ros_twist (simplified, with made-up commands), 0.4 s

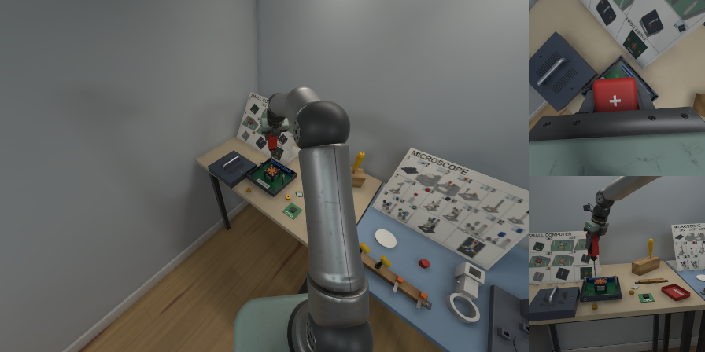R 747 48 238, 44 3 -90, 7 -100 0, 42. Head -5 46. Camera 13 143 740, 69 -6 -72, -8 -100 0

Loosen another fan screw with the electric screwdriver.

twist: {linear: {x: -0.065, y: 0.070, z: 0.004}, angular: {x: 0.00, y: 0.00, z: 0.00}}
gripper: {position: 0.032}
head: {pan: 0.00, tilt: 0.00}
